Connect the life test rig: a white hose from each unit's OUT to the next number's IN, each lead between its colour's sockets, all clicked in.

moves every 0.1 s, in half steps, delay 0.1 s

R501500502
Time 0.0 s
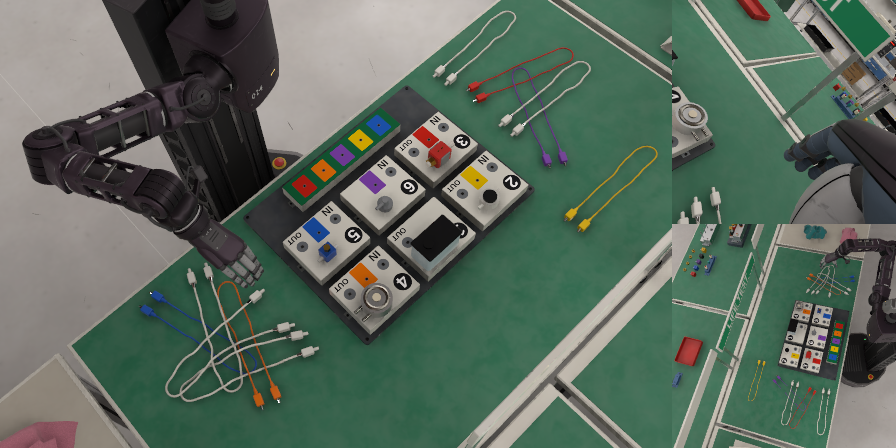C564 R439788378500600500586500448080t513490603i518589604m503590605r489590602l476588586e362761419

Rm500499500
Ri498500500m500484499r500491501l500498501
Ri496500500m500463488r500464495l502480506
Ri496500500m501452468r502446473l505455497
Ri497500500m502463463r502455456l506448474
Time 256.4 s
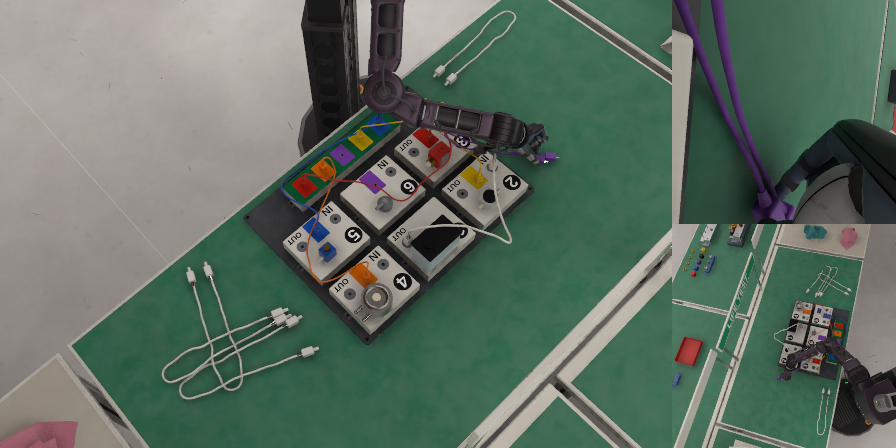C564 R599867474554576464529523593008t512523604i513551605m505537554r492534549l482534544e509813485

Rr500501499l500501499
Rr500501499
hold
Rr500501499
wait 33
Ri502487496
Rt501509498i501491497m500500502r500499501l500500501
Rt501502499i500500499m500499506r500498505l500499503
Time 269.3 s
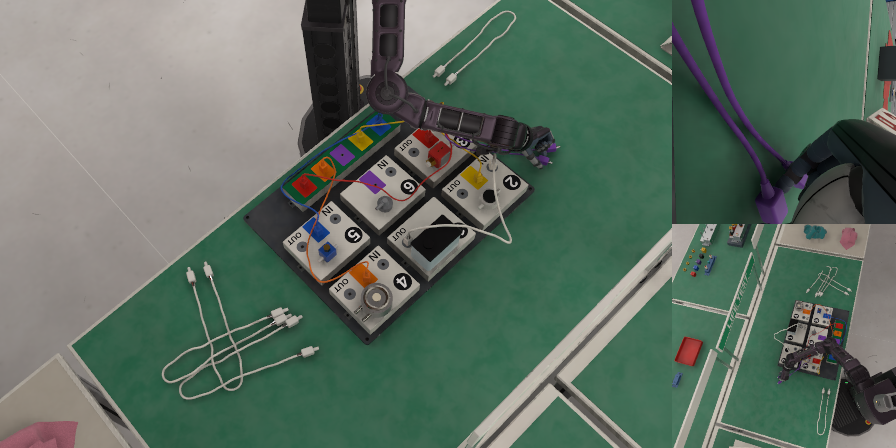C564 R602867472553577464538517591015t513519605i512558605m506536562r492534556l482533550e511813485

Rt500506500i500497501
hold
Ri500496500
Rt500505500i501493500
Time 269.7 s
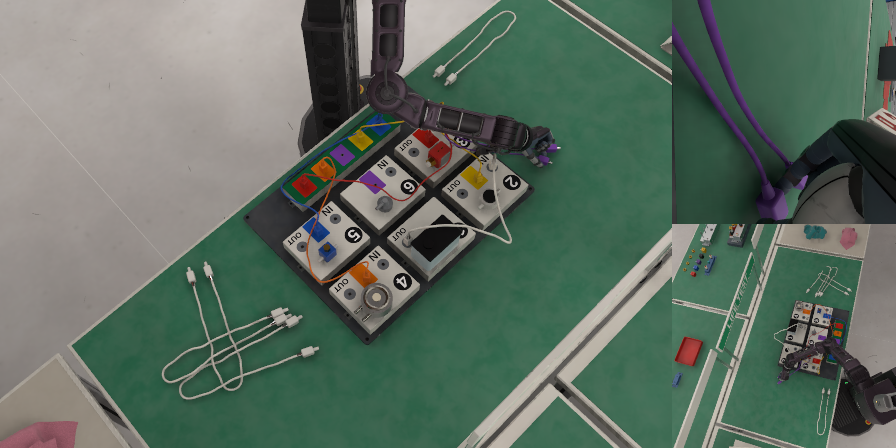C564 R602867472553577464538517591009t513525605i512556606m506536562r492534556l482533550e511813485

Rt500505500i501493500
Rt500505500
Rt500503499i501496499
Rt500508497i501492497m500500499r500500498l500500499
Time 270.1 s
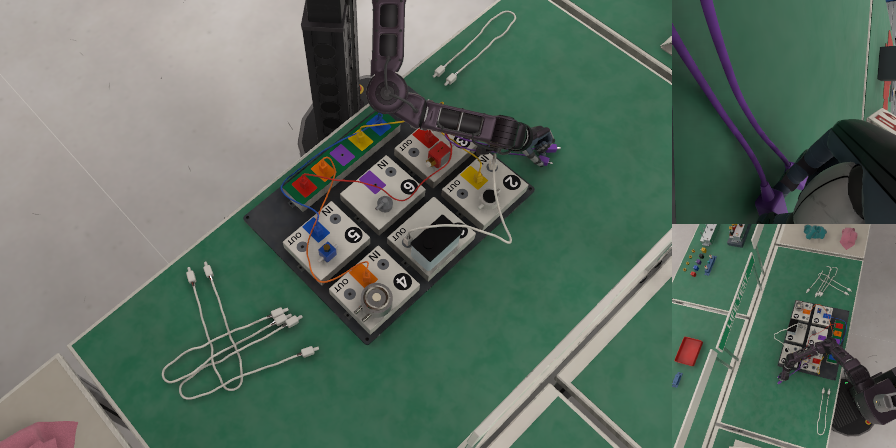C564 R602867472553577464538517591005t513527605i513553606m506536562r492534556l482533550e511813485

Rt500510496i501490496m500500497l501500498
Rt501506498i501494498r500500497
Rm500500497l501500498
Rm500500497r500500498l500500498
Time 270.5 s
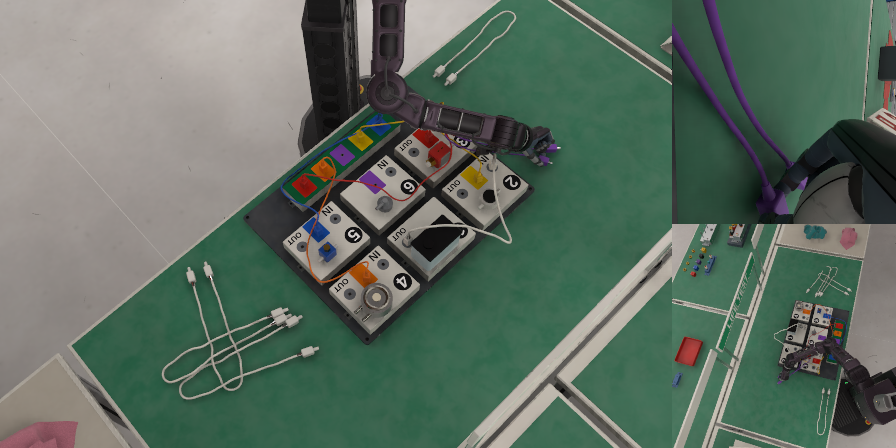C564 R602867472553577464538517591004t513527604i513552606m506537559r492534553l483533548e511813485

Rr500500498l500500498
R501492502t501507498i501492498m500500498
R501462502t501510497i501490497m500500498r500500498l500501498
R498428501498502501500t501511497i502489496m500500498r500500498
R496398501501506504500m500500498r500500498l500501498
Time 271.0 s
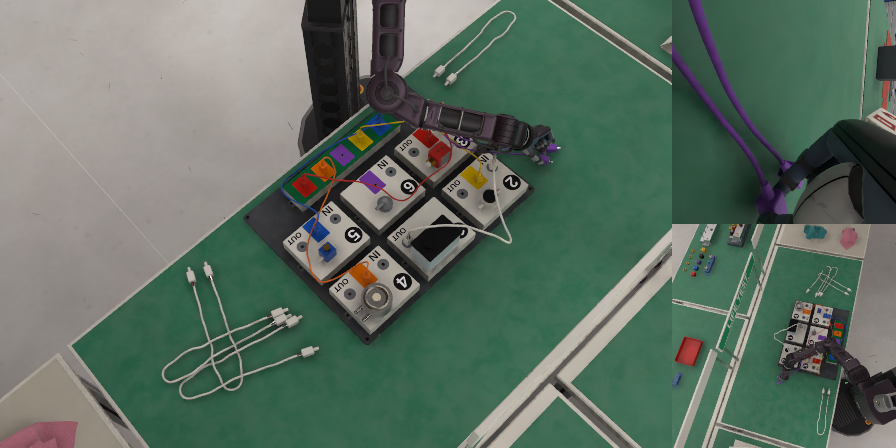C564 R602862472552577463538517591004t513527604i513552606m506537556r492534551l482533545e509809482

R491382501506514508500m500500498r500501498
R477380498513530515500t501514496i501487496m500501498
R463392496518542524500t502516495i502484495l500501499
R451422492522548526500t502518493i502482493r499501499
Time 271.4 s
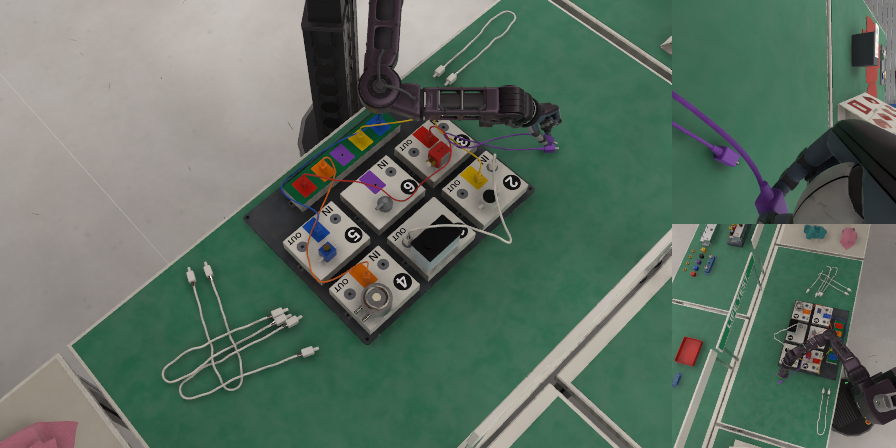C564 R599841471543582461548516586004t513528604i514551605m506537554r492534549l482534544e506798476

R443448490526550524500t502519492i503479491l500501499
R433474487529550521500t502521491i504477490
R425492485531550520500t503522491i503476489r500501499e455498511
R417500484532552519500t506521491i497476488e443484512
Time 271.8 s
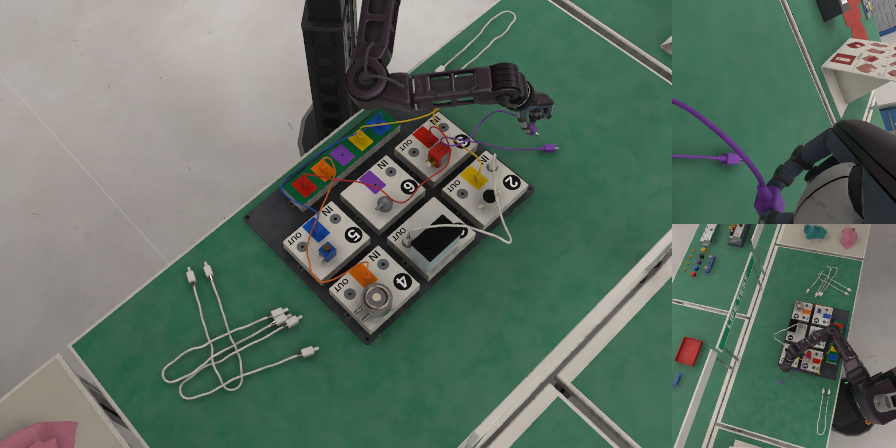C564 R586829469514593467572513568002t511530604i521551606m506538553r491535548l482535543e500792475

R413500482531550518500t509521491i501476488e439484517
R410500481533548514500i503477489e439504527
R404500480534550511500e436508534
R404500480534550508500e434504538
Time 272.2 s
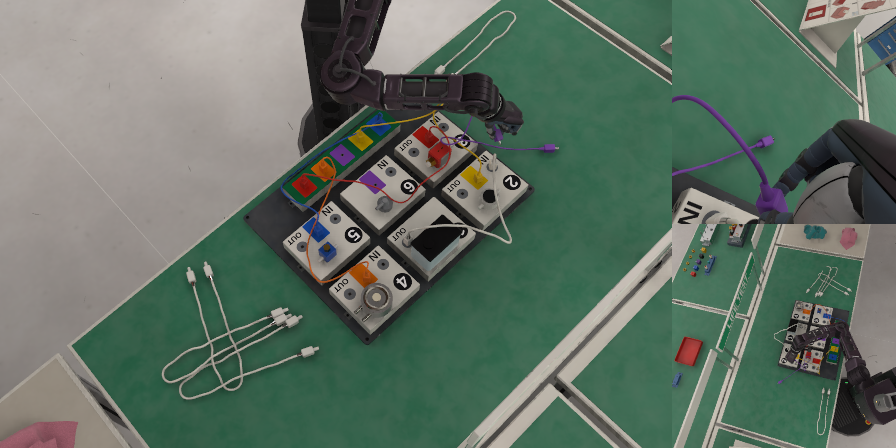C564 R565829465492599492593510536003t515528604i514551605m506538553r492536547l482535543e484791480

R402502479535550505500e437508542
R399502479536548500500t500522491e436502545
R399502479537548497500e439494546
R400502481535548495500e448500547
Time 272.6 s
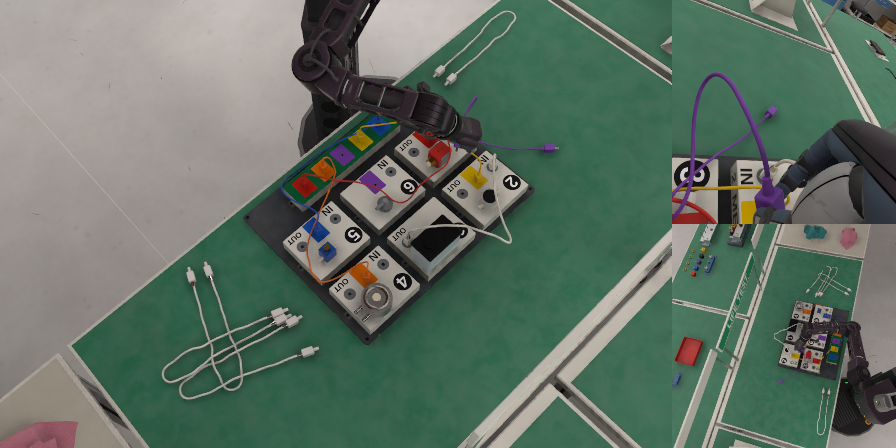C564 R543829461493597522600507503003t516528604i513551605m506538553r492536547l482535543e470792490

R403502481534548494500e458510548
R407502483534548489500e462512547
R411504483534548487500e461494543
R415510485532548483500t499519493i503481492e468496538
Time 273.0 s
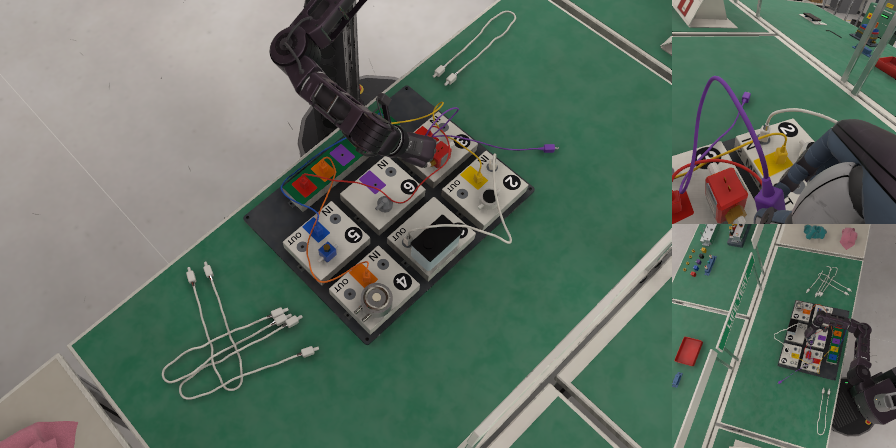C564 R523829457512588546595504469003t516528604i513551605m506538553r492536547l482535543e460793500

R422522488529546483500t498512496i502487495
R430558489527546479500t498510497i502489497
R442592493526544478500e510554529
R456600496520536479500t500513496i502487495e516546516
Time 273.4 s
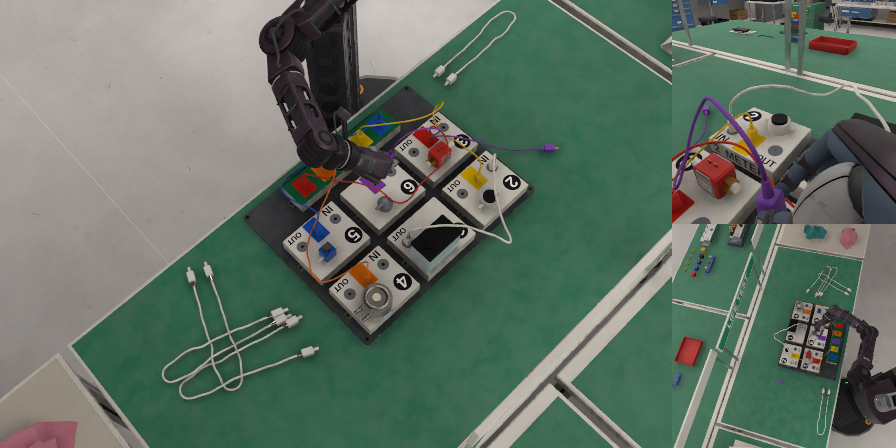C564 R507837454542572555579501438004t514528604i513552606m506538553r492536547l482535543e458800508

R472580497512526485500t501515495i502484494e521538505
R487546499506516494500t502518493i503482492
R498514501502506499500t502521492i504479491
Rt501519493i503482493
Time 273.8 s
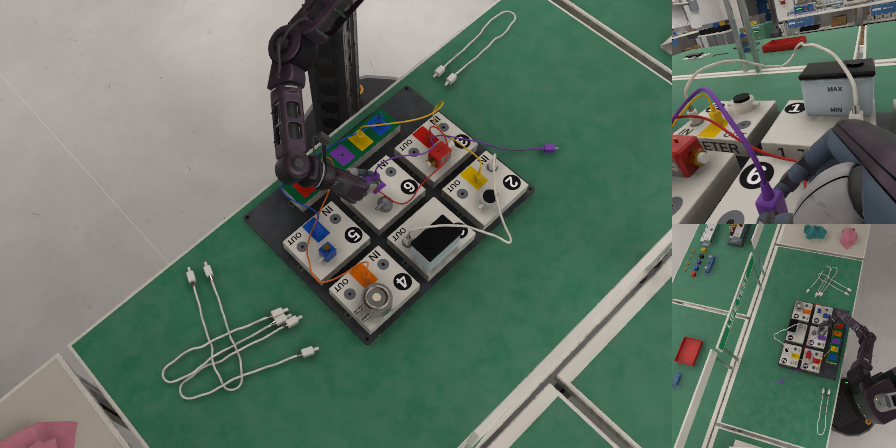C564 R502851453557563553568500426004t513528604i513551605m506538553r492536547l482535543e461805509

Rt500511497i502489497m500500499
Ri502489496
Ri502488496
R504498502
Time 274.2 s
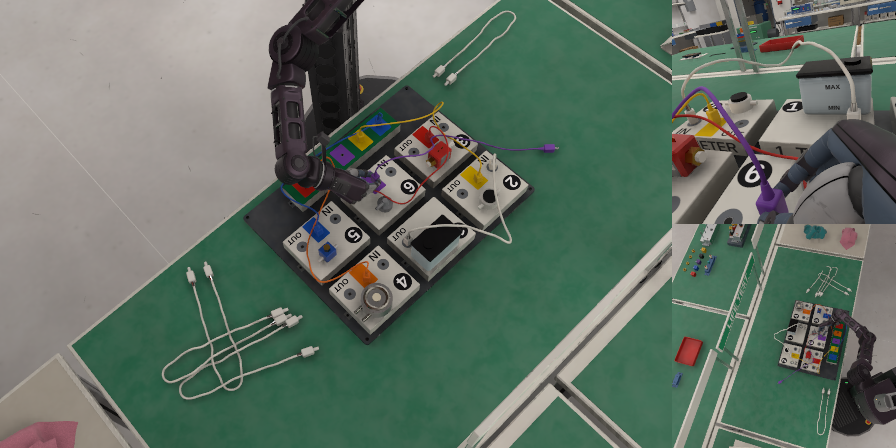C564 R502851453557563552567500426004t513528605i513551606m506538552r492536547l482535543e461805509

hold
hold
hold
R505502504498500504500
R506506506496500505500
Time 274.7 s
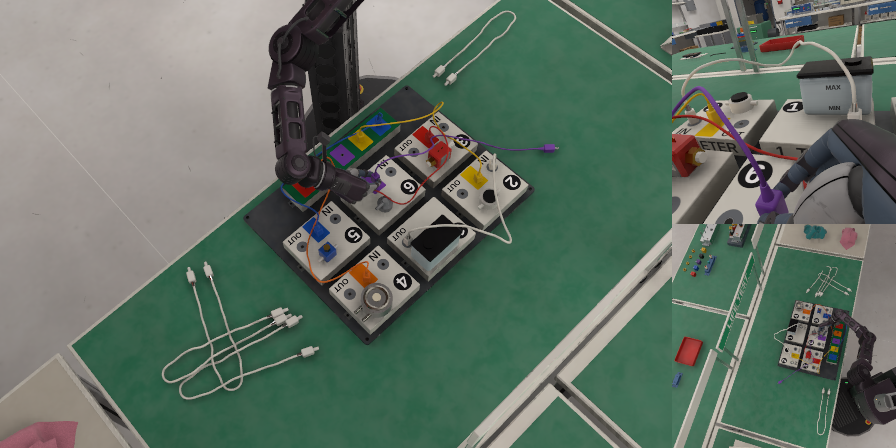C564 R502851453557563552567500426004t512527605i513551605m506538552r492536547l482535543e461805510

R503510505
R502512503
R503510501
R503506501
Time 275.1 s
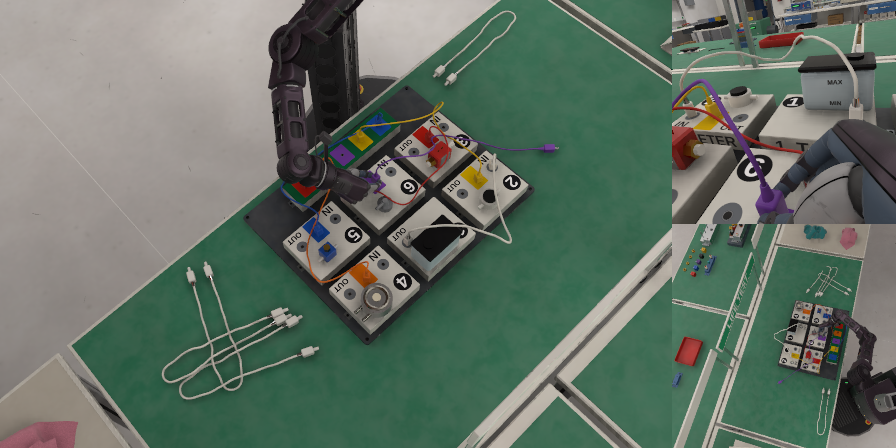C564 R503853453556565551567501426004t512527605i513551605m506538552r492536547l482535543e461806510

R501504502
hold
R500502500t501513496i502487496m500500501
Rt502516495i503485495
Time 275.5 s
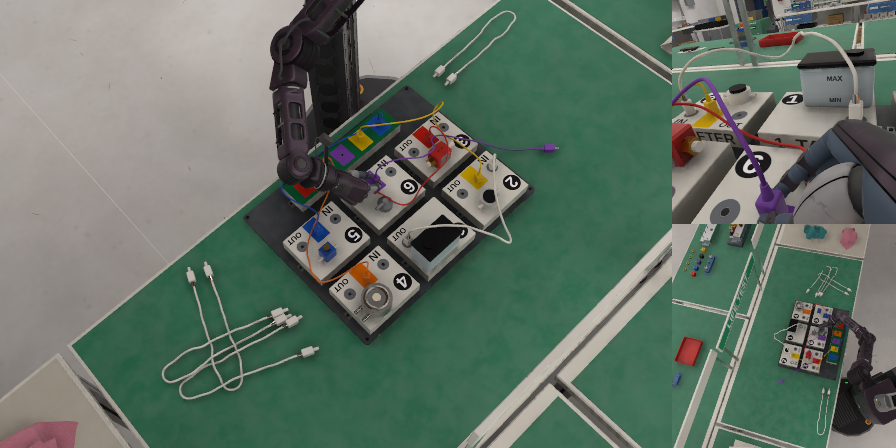C564 R502854453556565551567501426004t513527605i513551605m506538552r492536547l482535543e462806510

R501504502t502518493i503482493
R502506503t502520492i504480491
Rt502522491i504478490
R501504502t502524490i505476489
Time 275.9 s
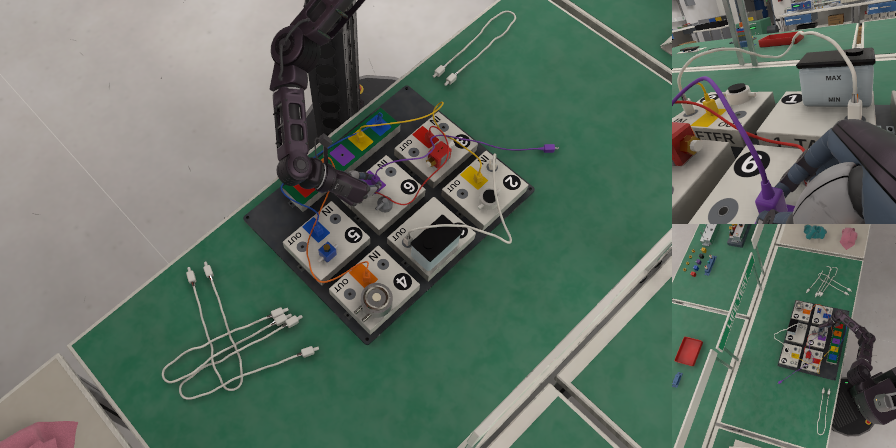C564 R502855453556565551567500426003t514528604i513551605m506538553r492536547l482535543e462807509

hold
hold
hold
Rt501522491i504478490
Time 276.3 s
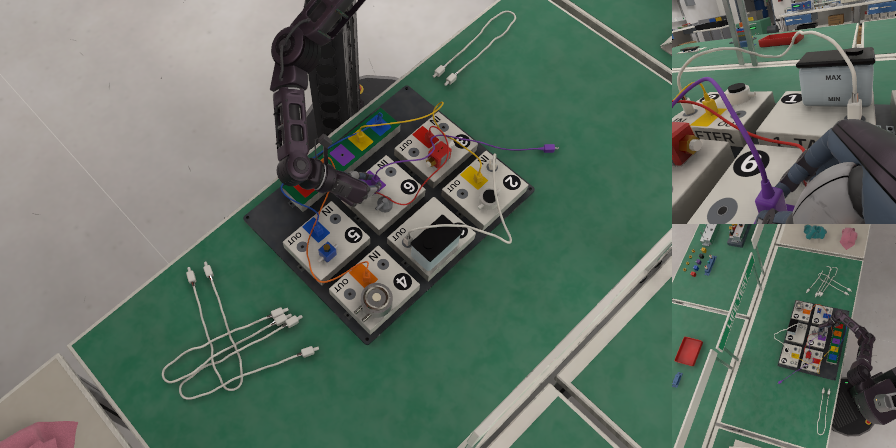C564 R502855453556565551567500426003t514528604i513551605m506538553r492536547l482535543e462807509

R501506504t501521492i504479491
R499510503t501520492
R499512503i503480492
R501514504
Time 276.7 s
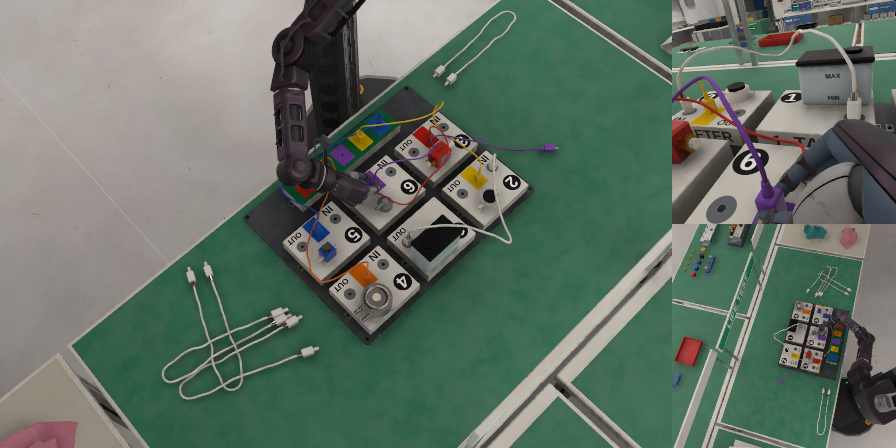C564 R502856453556565551567500426003t515528604i513551605m506538553r492536547l482535543e463807509

R501516504t500519493
R499516506
hold
hold
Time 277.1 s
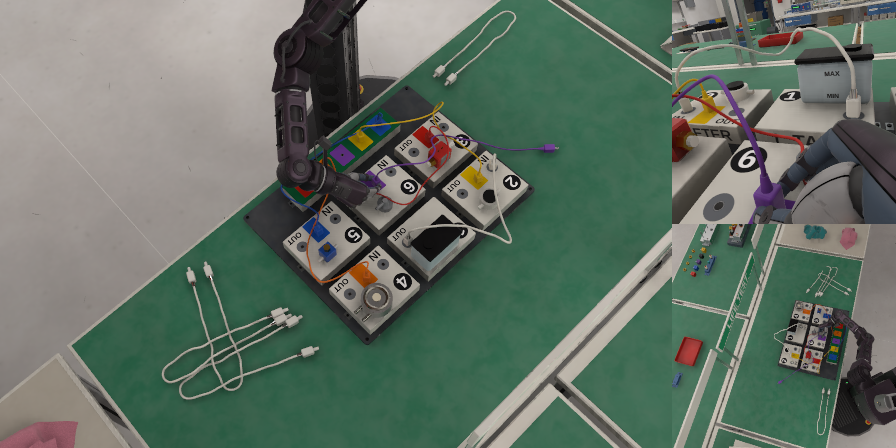C564 R502856453556565551567500426003t517529604i513552606m506538553r492536547l482535543e463807509

R502512506i503480492
hold
hold
hold
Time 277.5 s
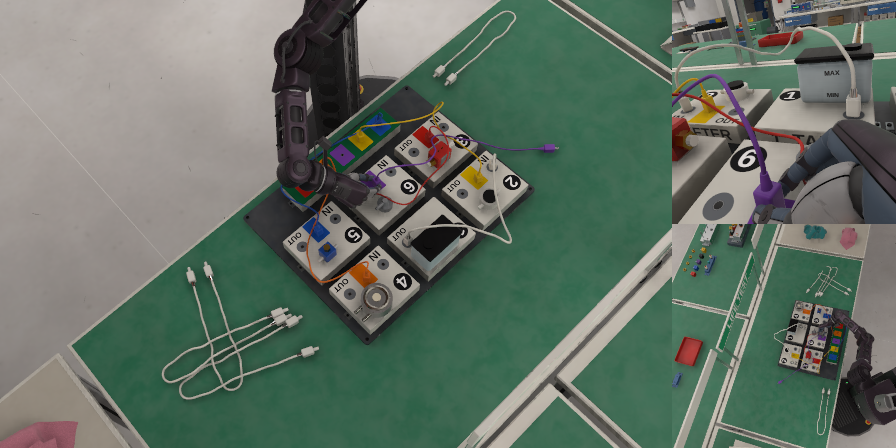C564 R502857453556565551567500426002t518530604i513552606m506538553r492536547l482535543e463807508

R502504503t497516494
R503498501t496510496i502486495m500500502r500500501l500500501
R504498502t495500499i500497498m499499506r500499505l500499503
R502496503t495495500i499503499m499500506r500497506l501498506
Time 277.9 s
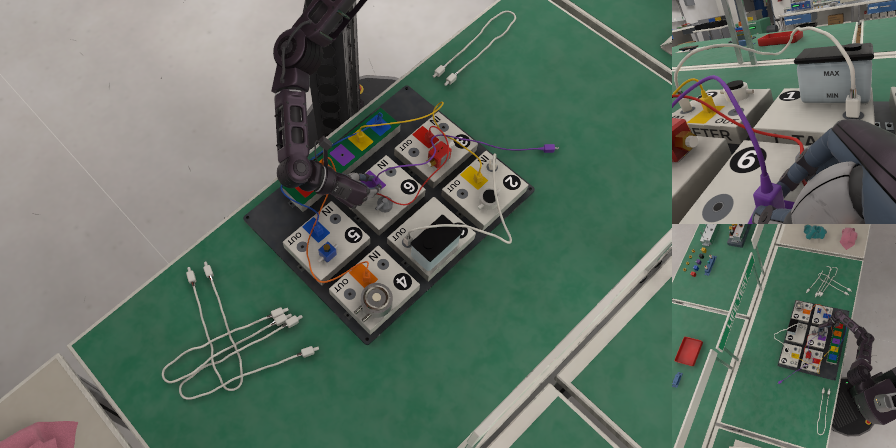C564 R502856452556565551567500426004t517528604i513552605m506537555r492535548l482535544e463807509

R507478503t495495500i499504500m500500504r500498506l500499504
R511464502t496495500i500504500m500500502
R509472503m500500502r500501503l500500501
R504488502t500499500i500501500r500500501l500500501
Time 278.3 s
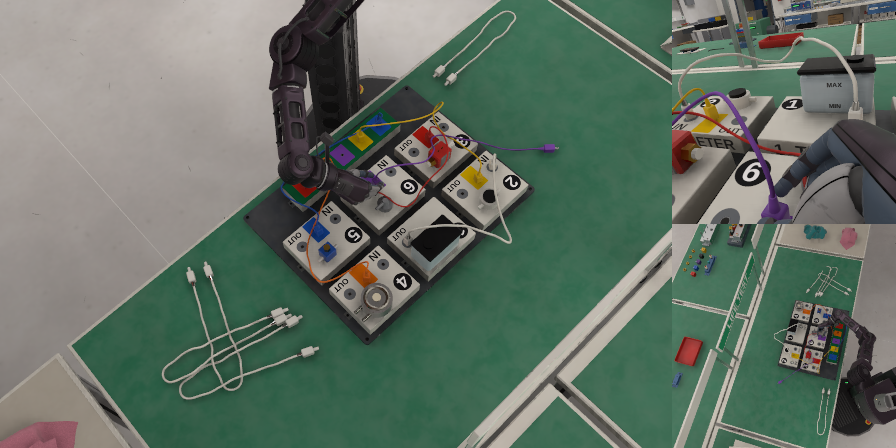C564 R503852453556565551567501426011t512523604i513556605m505537559r492533554l482534548e461806510

Rm500500502r500500501
Ri500499500l500500501
Rt501504500i500496500m500500502l501499501
R501498502
R498498501t500504500i500496500m500500501
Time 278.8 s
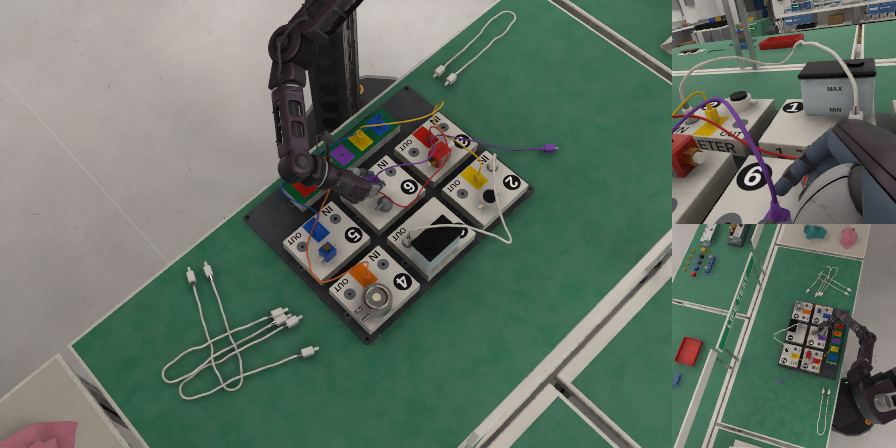C564 R503851453556565551567501426009t512524604i513555605m505537562r492533555l482533550e461805510

Rt500503500i500495500
Rt500503500
Rt500503500i500496500
Rt500503500
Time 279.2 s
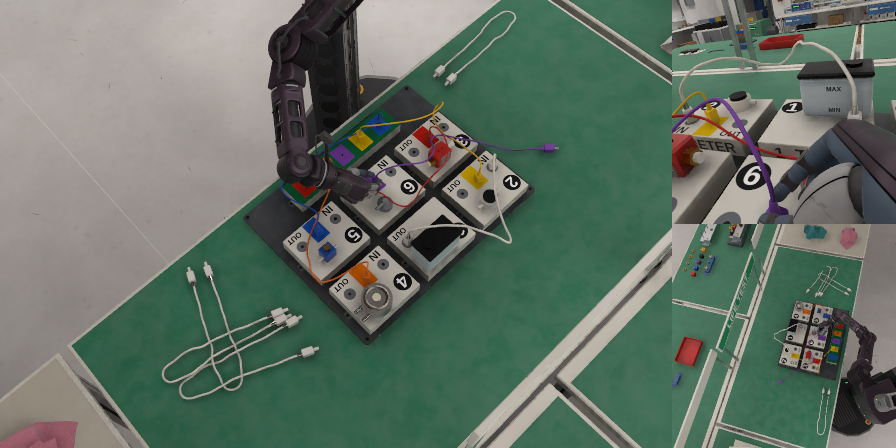C564 R503851452556565551567501426002t513528604i513550605m505537562r492533555l482533550e461805510

R499500506t501510497i502488496m500500499r500500499
R498502508t503525488i505474486m500500497r500500498l500500498
R497506507t504530484i507470481
R501510504t504528485i506472483m500500497r500500497l501500498
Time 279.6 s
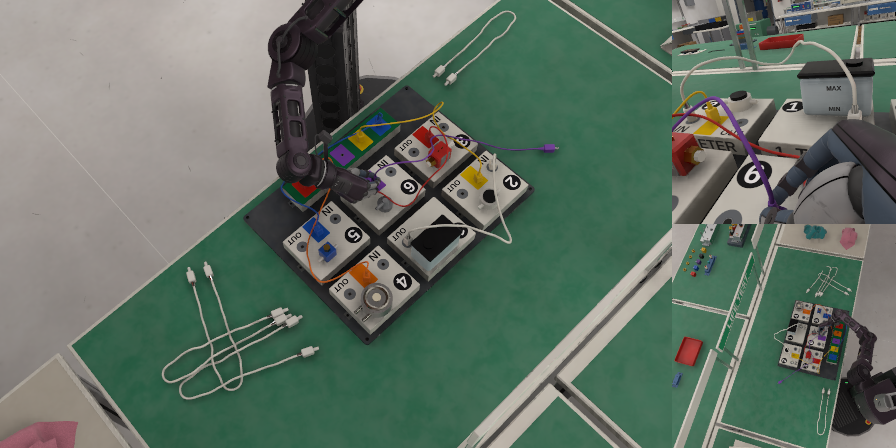C564 R503851453556565551567500426000t513532603i514546605m505537561r492533555l482533549e460805510

R501514502m500500497l501500498
R501520502t503527486i505473484r500500498
R501524502t503525488i505475486m500500497r500500498l500500498
R501524502t502522490i504478489r500500498l500500498
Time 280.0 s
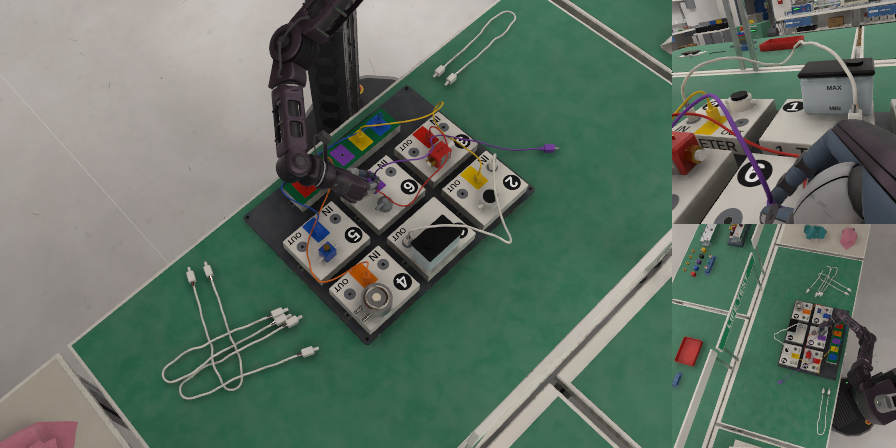C564 R502852453556565551567500426000t514532603i514545604m505537558r492533552l483533547e461806510

R501520504t501519492i503481491m500500498r500500498
Rt501516493i502484493m500500498r500500498l500501498
Rt500513495i501488495m500500498r500501498
Rt500511497i501490497m500500498
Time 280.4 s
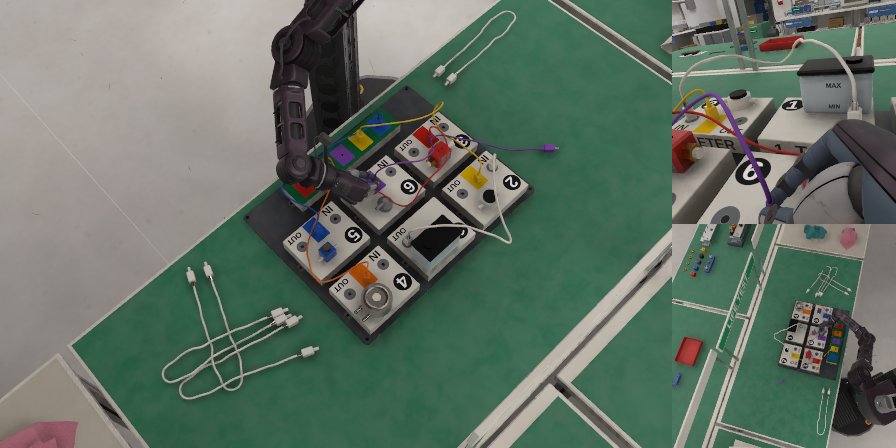C564 R503853453557565551567499426000t514531604i515544604m505537555r492533550l482533545e462806509

R500518507t500511497i501491497
R497512507t500507498i501497499m500500501r500500501l500500501
R501504509t499497499i499508500m500500505r500499502
R503502508t498490500i498513500m500499508r500500504l500499504
